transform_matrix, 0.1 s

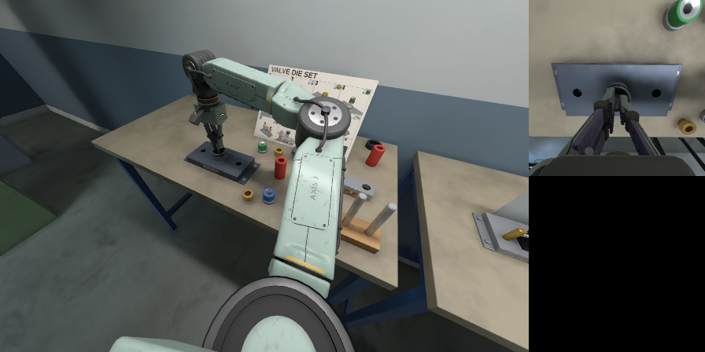R 734 271 91, 0 0 -100, -31 -95 0, 7. Base. Head 10 46. Camera 235 14 469, 69 12 -72, 17 -99 0
matrix: 0.952 -0.305 0.000 0.734 -0.305 -0.952 0.000 0.271 0.000 0.000 -1.000 0.091; gripper: 0.007
base: 0.000 0.000 0.000
head: 0.171 0.799

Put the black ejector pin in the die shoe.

matrix: 0.952 -0.305 0.000 0.735 -0.305 -0.952 0.000 0.271 0.000 0.000 -1.000 0.086; gripper: 0.000
